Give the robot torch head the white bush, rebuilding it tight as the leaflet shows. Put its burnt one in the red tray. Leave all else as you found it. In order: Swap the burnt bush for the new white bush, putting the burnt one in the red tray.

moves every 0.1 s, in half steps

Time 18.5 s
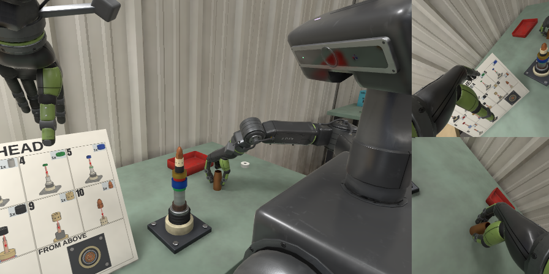C518 R514598435501600505417498555025t515526625i524564625m506568625r490543556l478542551e610556432 L443529342500600500541500409096t515512623i521394624m504394625r487393622l472396602e452512250

R500460500t500488499i500513500m500512499r500499502l500499501
R500442498t500492500i500510500m500508500r500498506l501498505
R499430496m500504500r500498505l500498504
R494430485500498500500r500498504l501499506
R486434472498494500500r500498504
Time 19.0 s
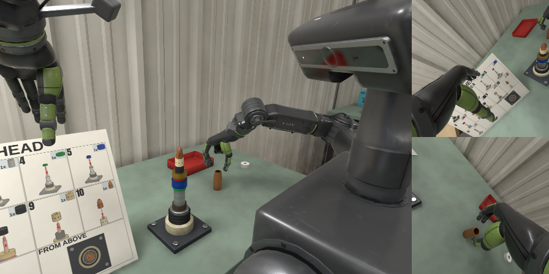C518 R513582432501600505416498554045t514517625i524576625m506577625r490540561l478539557e608551432 L443529342500600500541500409096t515512623i521394624m504394625r487393622l472396602e452512250

R476434453498490498500l501499504
R470432439498488500500r500500502l500500502
R467430432498486500500r500500502l500500501
R467430432496486501500r500501501e447456499
R467430432496486501500r500501501e445454495
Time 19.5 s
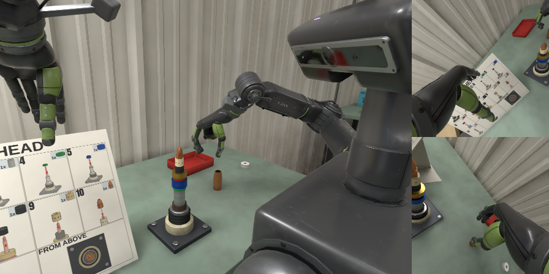C518 R505563416500600503410499544045t515517625i524576625m506576625r490540565l479539559e595541433 L443529342500600500541500409096t515512623i521394624m504394625r487393622l472396602e452512250

R469430432498486500500r500501501e444454491
R467430432498486500500
R467430432496488501500
R469432432496488501500
R468436430498488500500
